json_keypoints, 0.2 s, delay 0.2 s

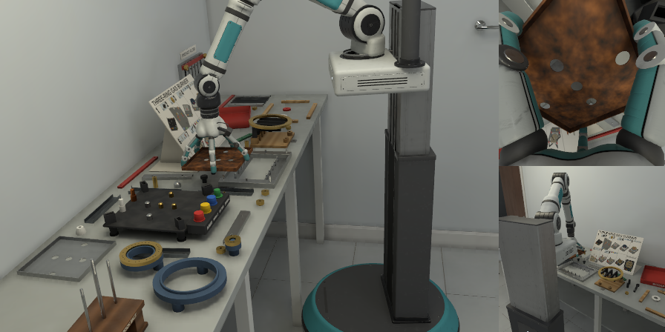R 559 191 96, 0 0 -100, 98 -21 0, 158, tips 0 -110 133, 98 -32 138, 58 85 138, -58 86 137, -100 -33 137. Base. Camera 261 1837 735, 10 -92 -37, -99 -8 -8
{"arm": {"points": [558.1, 191.1, 216.3, 471.4, 209.3, 96.0, 645.7, 172.7, 96.7], "thumb": [0.0, -110.0, 133.0], "index": [97.5, -32.0, 137.9], "middle": [58.2, 85.2, 137.6], "ring": [-58.3, 85.6, 137.5], "little": [-99.5, -32.5, 137.2]}, "base": [0.0, 0.0, 0.000]}

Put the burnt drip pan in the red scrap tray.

{"arm": {"points": [558.0, 191.1, 217.0, 471.1, 209.2, 96.8, 645.5, 172.7, 97.3], "thumb": [0.0, -86.3, 144.1], "index": [70.7, -23.9, 147.9], "middle": [48.2, 58.2, 147.6], "ring": [-48.7, 59.3, 147.5], "little": [-72.6, -24.8, 148.3]}, "base": [-26.6, -111.0, 0.000]}
